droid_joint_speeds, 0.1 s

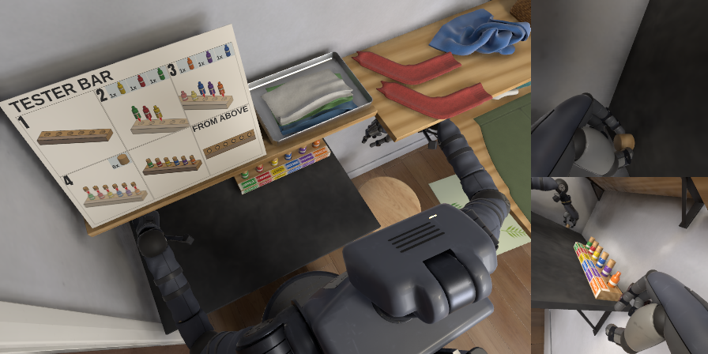R joints 1 52 6 81 118 -74 -73, 469 -386 73, 16 50 -85, 52 69 50, 10, tips 15 29 124, 15 65 125, 6 43 74, -10 40 66, -21 39 60. L joints 11 25 6 102 19 -71 -29, 558 406 30, 15 40 -90, -94 34 0, 10, tips 15 -28 124, 15 -62 125, 7 -44 64, -10 -41 57, -22 -41 52. Torso joints 672. Base. Camera 98 219 1085, 38 -20 -90, -47 -88 0

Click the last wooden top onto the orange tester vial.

[0.00, 0.00, 0.00, 0.00, 0.00, 0.00, 0.00, 0.89, 0.000, 0.000, 0.000, 0.000, 0.000, 0.000, 0.000, 0.000, 0.000, 0.000, 0.000, 0.000, 0.000, 0.000, 0.000, 0.07, -0.06, -0.15, 0.30, -0.06, -0.33, 0.11, 1.00, 0.000, 0.000, 0.000, 0.000, 0.000, 0.000, 0.000, 0.000, 0.000, 0.000, 0.000, 0.000, -0.005, -0.013, -0.011, 0.000, 0.000, 0.000, 0.00]
